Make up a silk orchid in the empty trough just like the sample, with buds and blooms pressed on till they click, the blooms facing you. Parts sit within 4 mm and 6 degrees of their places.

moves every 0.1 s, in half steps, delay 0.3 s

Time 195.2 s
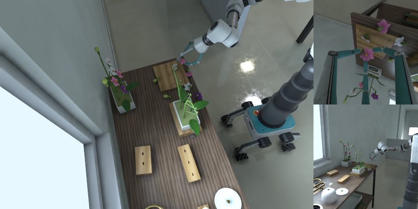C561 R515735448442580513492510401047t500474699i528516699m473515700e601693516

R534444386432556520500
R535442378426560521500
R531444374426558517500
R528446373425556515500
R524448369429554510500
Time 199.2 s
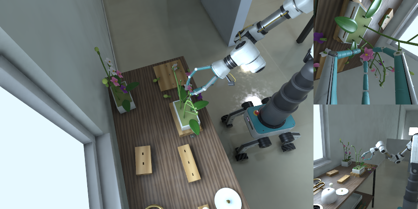C561 R523717386427566483436425485047t500474699i529516700m473515700e604723466

R500502498
R500500498
hold
hold
hold
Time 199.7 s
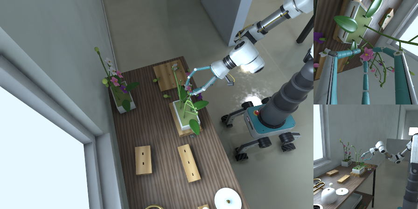C561 R522718386427566483436425485047t500474699i529516700m473515700e604723466

hold
R502500498
R502500500502500502500
R504502499
hold
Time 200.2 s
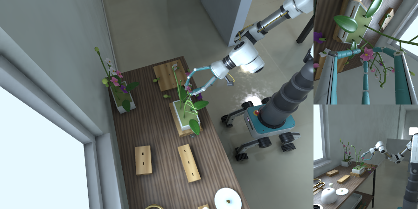C561 R522718386427566483436425485047t500474699i529516700m473515700e604723466

R504500497
hold
hold
hold
hold
